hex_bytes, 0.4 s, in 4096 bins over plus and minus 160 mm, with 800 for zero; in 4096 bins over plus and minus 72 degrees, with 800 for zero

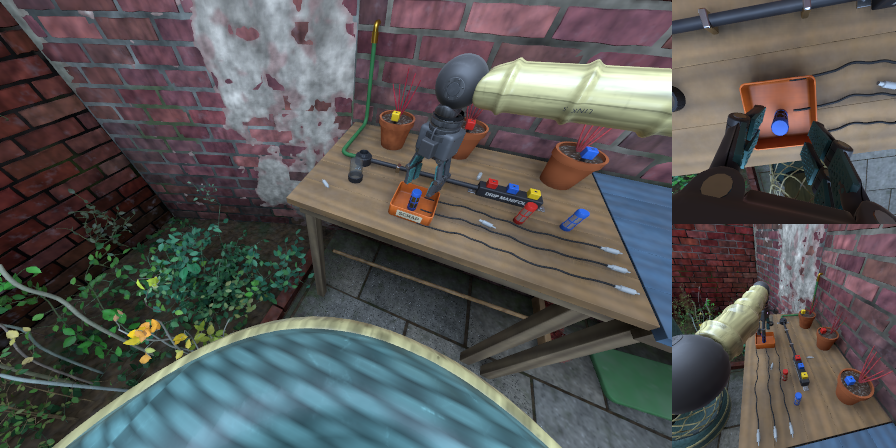R 231 374 471, 0 100 0, 63 0 -77, 58. Camera 479, 0 76 65, 100 0 0

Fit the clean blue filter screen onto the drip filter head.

AE3B6B7308007FC8457B2
